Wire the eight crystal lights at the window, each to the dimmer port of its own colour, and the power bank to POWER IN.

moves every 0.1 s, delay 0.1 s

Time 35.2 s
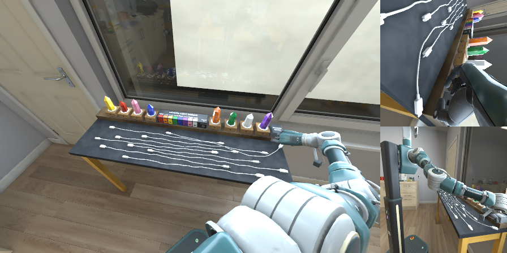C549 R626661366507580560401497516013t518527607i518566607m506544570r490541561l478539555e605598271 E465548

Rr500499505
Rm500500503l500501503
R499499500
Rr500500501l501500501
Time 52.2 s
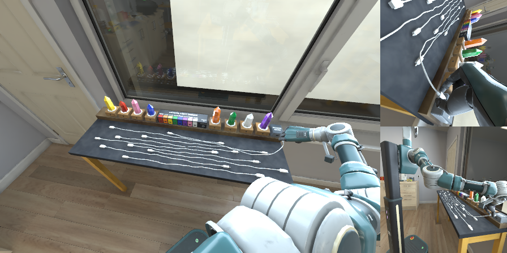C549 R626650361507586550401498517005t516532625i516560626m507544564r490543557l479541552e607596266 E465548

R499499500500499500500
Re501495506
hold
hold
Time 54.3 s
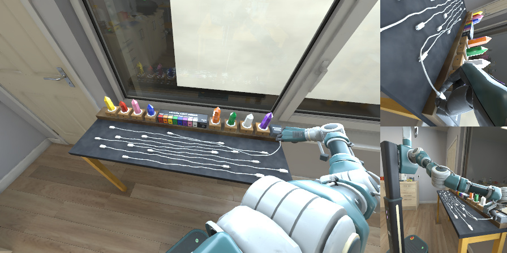C549 R626657366503587549401496513005t516532625i516560626m507544564r490543557l479541552e605595278 E465548

hold
Rt501511497i501490497
Rt501509498i501492498
hold
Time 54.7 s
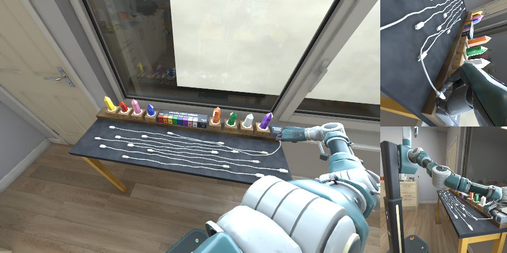C549 R626656366503587549401496513005t517533625i516560626m507544564r490543557l479541552e605595278 E465548

R498500499t500511497i501489497
R498500498t500508498i502489497m500500499r500500499
R498500497i502489497
R498499496i502490497m500501500
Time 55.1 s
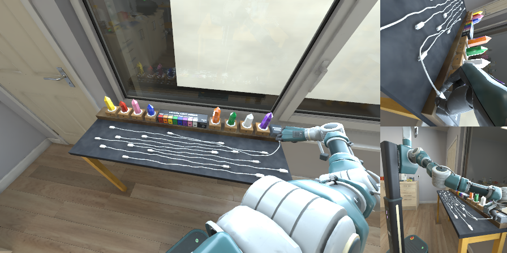C549 R626657366503587549401496513005t517533625i516560626m507544563r490543557l479541552e605595277 E465548

R497499495i501491497m500500501
R497499495r500500501
hold
hold
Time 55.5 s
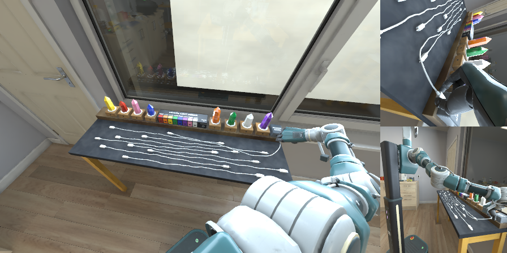C549 R626657365503587549401496513005t517533625i516560626m507545564r490543557l479541552e605595275 E465548

R499499499
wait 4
R498499498
hold
hold
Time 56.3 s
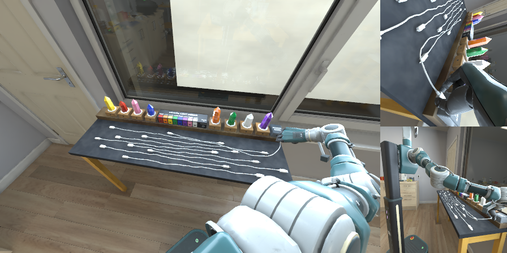C549 R626656364503587549401496513005t517533625i516560626m507544564r490543558l479541552e605595275 E465548

hold
R498499498500498498500
R497499498501497497500
R497499500t499509497
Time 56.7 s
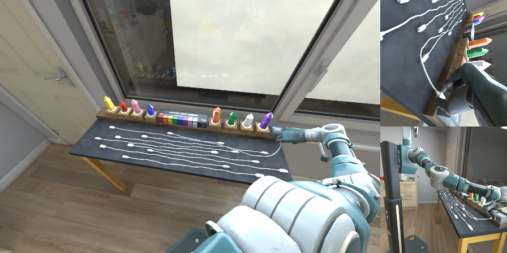C549 R626657364504587549401498511005t517533625i516560626m507545564r490543558l479541552e605595274 E465548

R498499502
R498499503
R498500502
R499500500
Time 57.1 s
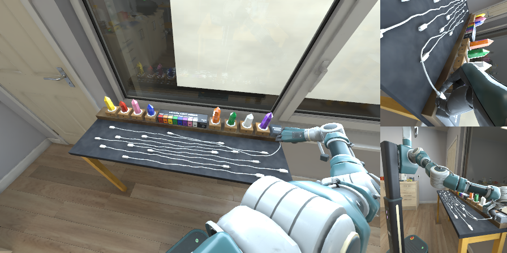C549 R626657365504587550401498511005t515533624i516560626m507545564r490543558l479541552e605595276 E465548

R500500499
R500498499
R500497500
R499496500
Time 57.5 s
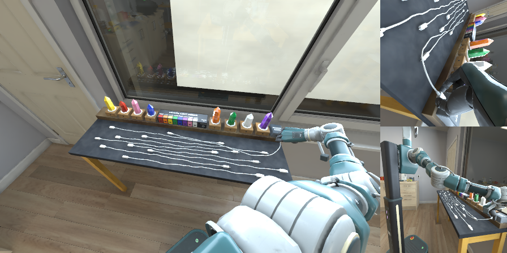C549 R626656365504587550401498511005t515533624i516560626m507545564r490543558l479541552e605595276 E465548

R498497500
R497498500
R496500500
hold
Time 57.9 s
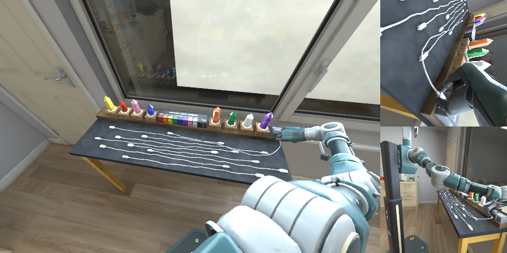C549 R626656366504587550401498511005t515533624i516560626m507545564r490543558l479541552e605595276 E465548

R497501500
R499500500
R500499500
R500498500
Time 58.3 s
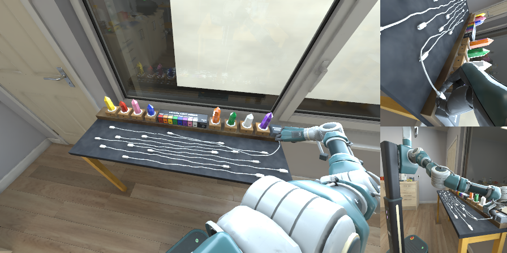C549 R626656366504587550401498511004t515533624i516560626m507545564r490543558l479541552e605595277 E465548

R499498501
hold
hold
Rt501510497i501489497r499500499
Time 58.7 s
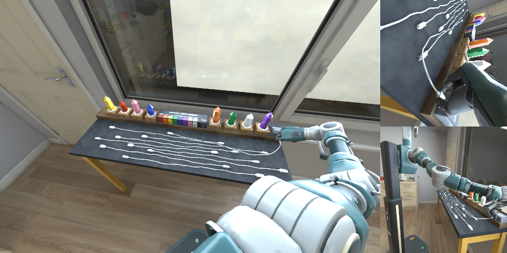C549 R626656366504587550401498511004t515533624i516560626m507545564r490543558l479541552e605595278 E465548

Rt502512497i502488496m500500499
Rt502513496i502486495l500501499
Rt502522492i504477491m499500500l500501500
R499500501t504534484i507467483m500500501
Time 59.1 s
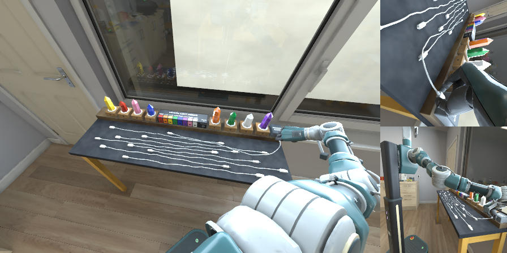C549 R626656366504587550401498511004t516533624i516559626m506545563r489543557l478542551e605595278 E465548

R500499502t505538480i508463479
R500499503m500500499
R500499504500499499500i508462479l500500499
R499499504t504536481r500501499
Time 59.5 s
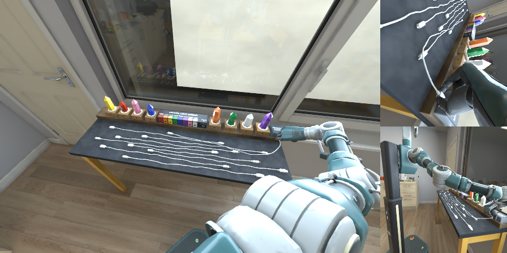C549 R627656368504587550400499510002t517535624i516560626m506545563r489543557l478542551e604594280 E465548

R500499505
R500499506
R500499507
hold
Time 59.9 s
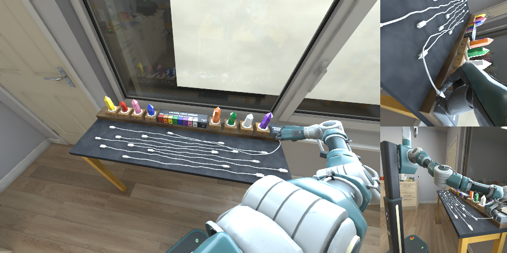C549 R627656368503587549400498509002t518535624i516560626m506545563r490543556l478542551e604594282 E465548

hold
hold
R499500502t501527488i506469485
R498500499t500510497i502489497
R498501497t500499500i500501500
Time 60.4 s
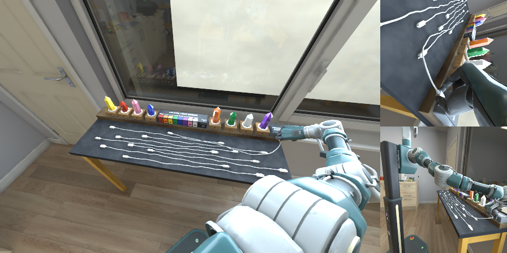C549 R627656368503587549400499509002t518535624i515560626m506544563r490543556l478542551e604594282 E465548

R498501495t500499500i500501500
R497501492500501500500t500499500i499501500
R496501490500503501500t500498500i500501500
R496501489501505501500t500496499i500504499m500500502r500499501l500499501
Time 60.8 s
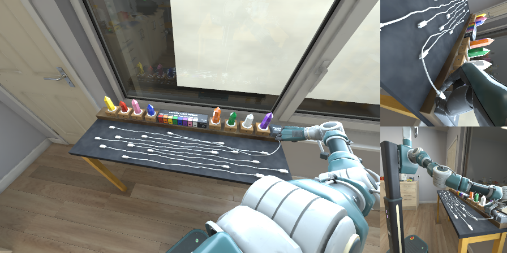C549 R626657366504587549401499511006t518533624i515563627m506544563r490543556l478542551e605595276 E465548

R496501490501506500500t499496500i500503499m500498504r500500503
R497500493t498498500i499501499m500499507r500499504l501498505
Rm500500504r501497505l501499503
R499499500m500500503r500498506l501499506
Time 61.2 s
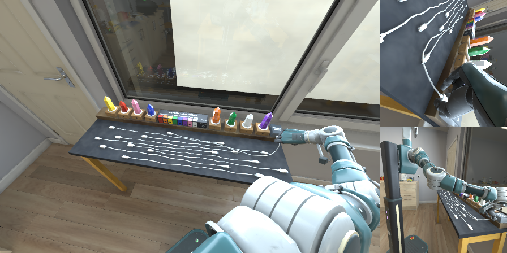C549 R626657363507586550401498517010t516529624i515566625m506543569r490542560l478540555e605597271 E465548

Rt499500500m500500502r500500503
Rm500500502r500500503l501499504
R499500500m500500502r500500502
R499501501m500500502
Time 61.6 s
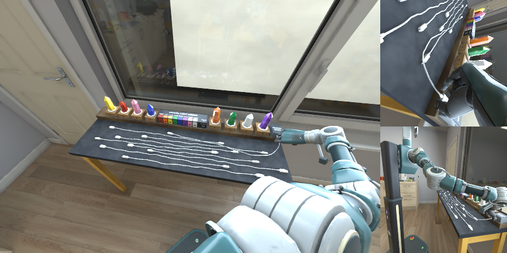C549 R626657363507586550401498517010t515529624i515565625m506543571r490541565l479539559e605597271 E465548

R500501501m500500502r500500501
Rm500500502
hold
Rm500501502
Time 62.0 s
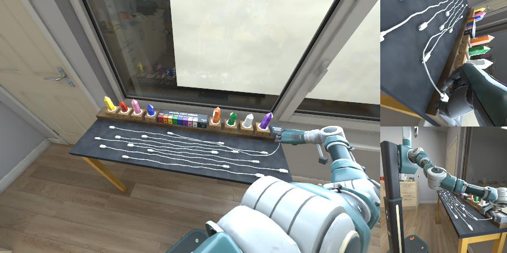C549 R626658363507586550401498517010t515529624i515565625m507543573r490541566l479539560e605597272 E465548

R498500499
hold
hold
R498499500
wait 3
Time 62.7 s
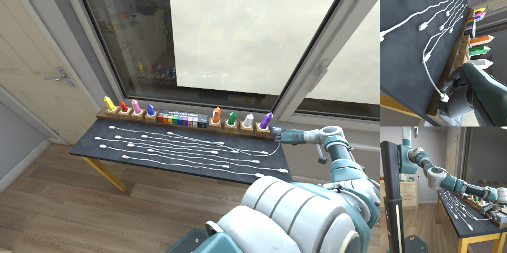C549 R626658364507587550401498517010t515529624i515565625m507544574r490541566l479539560e605597272 E465548

Rt500504500i501495500
R499499499
Ri501495500
Rt499503500i500495500
hold
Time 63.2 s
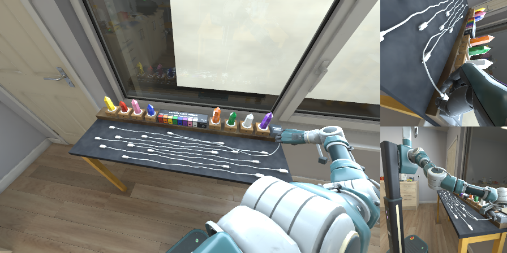C549 R626658364507586550401498517003t515533624i516559626m507544574r490541566l479539560e605597272 E465548

Rt500503500
Ri501496499
Rt501510497i502488496m500500498r500500498l500501498
Rt502519493i504479491m500500497r500500497l500500497
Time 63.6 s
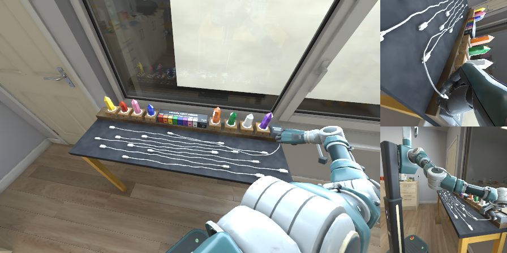C549 R626658364507586550401498517000t515537624i517554625m507544574r490541565l479539559e605597272 E465548

Rt502520492i504480491m500500497l501500497
Rt502517494i503483493m500500497r500500497l501500497
Rt502515494i503484493m500500497r500500497
R499499500t501513495i502486494m500500497l500500498
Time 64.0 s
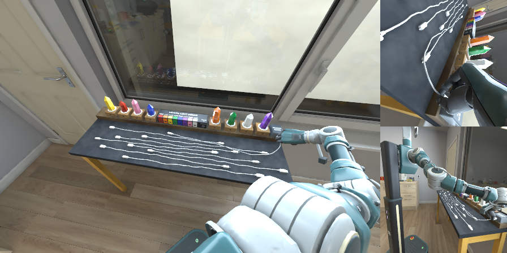C549 R626658364507586550401498517000t516538624i518553625m507544570r490540561l479539555e605597272 E465548

R499498502t500510497i500490496m500500497r500500497l500500498
R499497504t500507498i501493498m500500497l500501498
R499497506t500505499i501495499m500500497r500501497l500501498
R499498508t500503499i500496499r500501499l500501499
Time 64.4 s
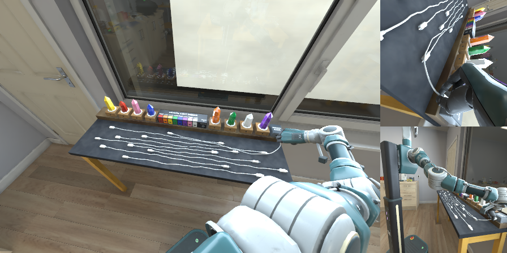C549 R626658365507587549401498516000t516536624i517552625m507544566r490541558l479540553e605597274 E465548

R499498509i500497499l500501500
R499497509t499503499i500499499m500500502r500501502l500500502
Ri500499500m500500503r500500503
Rt499503499i500501500m500500504l500499503
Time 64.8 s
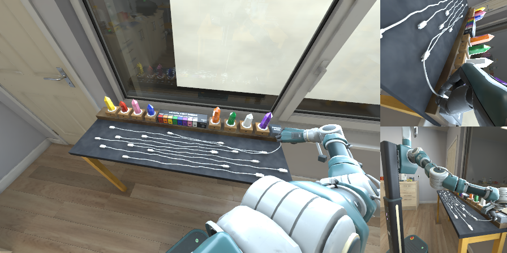C549 R627658366506587549401498516000t516535624i517551624m507544567r490542560l478540554e604596276 E465548

Rr500499503
Rt499503500m500500503l501500502
R498496508i499501501
R495495510t499508498i499497499m500500501
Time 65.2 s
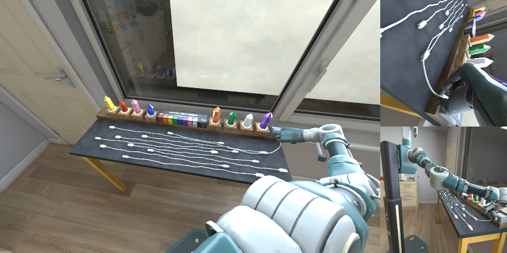C549 R627658366506587548401498516000t516534625i518551624m507544571r491541563l479540556e604596277 E465548

R493494512t499507498i499498500m500500498r499501499l500500499e500497507
R494495513t499506498i499500500e500496508
R497496512t500504499
R499496513i500501500
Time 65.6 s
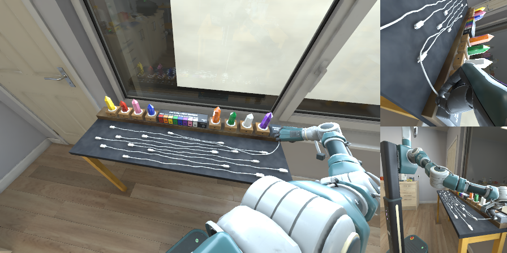C549 R625657368506587548401498516000t516535625i517551624m507544569r490541562l479540556e605595278 E465548

R500496515m500500501r500499501l500500501
Rt498503499m500500502
Rt498503499
Rr500500501l501499501
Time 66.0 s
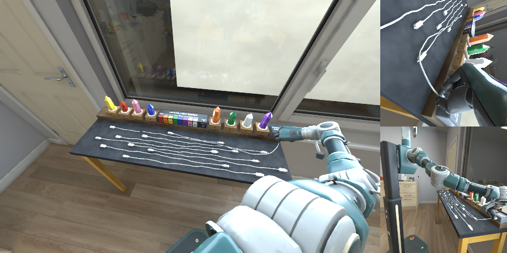C549 R625657369506588547401498516000t517535625i518551624m507544571r490540563l479539557e605595280 E465548

Ri499502501m500500501
Ri498502501r500500501
R499497510i499502501m500500501r500500501l500500501
R498498505t498501499i499505501m500500502r500500501
R498498500t498500500i499508502m500500502r500500502l500500502
R497498495i498509502m500500502r500500502
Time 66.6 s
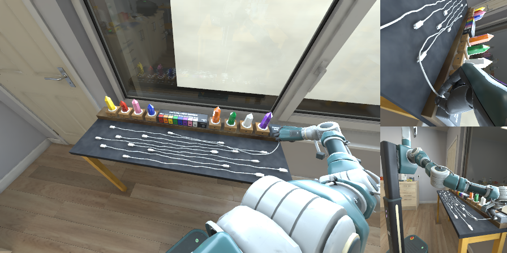C549 R625657368506587548401498516000t517534624i518551624m507544573r490540564l479539558e605596277 E465548

R496494492t497500500i498507501
R496486491t496501500
R497479491i499500499
R497478490t500501500
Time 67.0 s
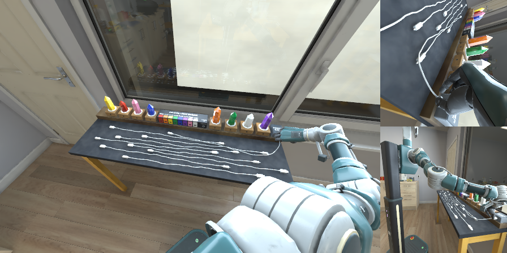C549 R624653364507587550401498517003t514534625i516559626m507544574r490540566l479539560e607595269 E465548

R497483491
R498491495
R499497499500500501500
hold
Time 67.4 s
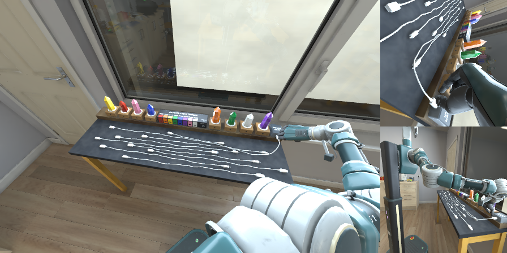C549 R624648361507587550401498516002t515534625i516559625m507544574r490540566l479539560e608594266 E465548

hold
R489496498501500500500i500500501
R478492498
R463492498502500499500e500504482
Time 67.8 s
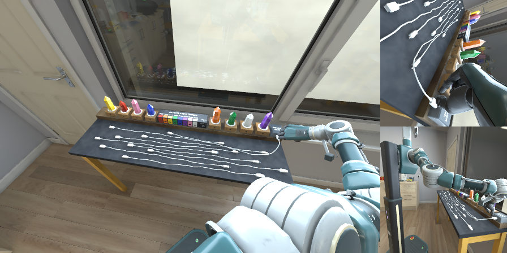C549 R622647361506586550401497516002t515535625i516559626m507544574r490540566l479539560e608595263 E465548

R452494500503500499500e498505481
R444496501504500500500e496508481
R441496502504500500500e495509485
R440496501504500500500e496508488
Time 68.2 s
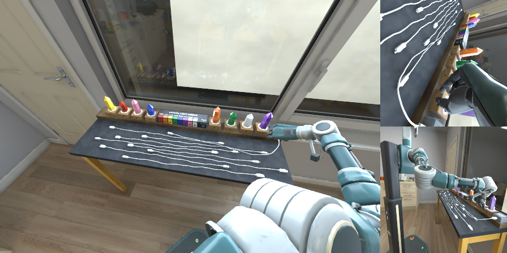C549 R603645361507584553401498517002t515535625i516559626m507544574r490540566l479539560e607597255 E465548

R439496501504500500500e496506492
R439496501504500500500e497505496
R440496501504499500500e497505500
R440496501504499500500e498504504
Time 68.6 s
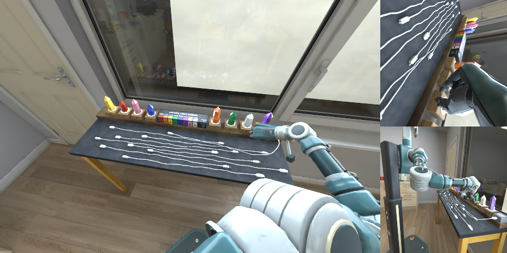C549 R580644362509582557401498517002t515535625i516559626m507544574r490540566l479539560e606599252 E465548

R440495501504499500500e498504508
R439495501504500500500e497505512
R439496501504500501500e495508515
R439496501504499501500e491513518
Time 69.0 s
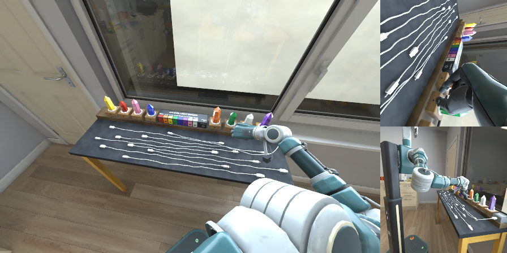C549 R556642362509579561401499517002t515535625i516559626m507544574r490540566l479539560e605601256 E465548

R440496500503499500500
R440495500503500500500
R440496500504500500500
R444496501504499500500
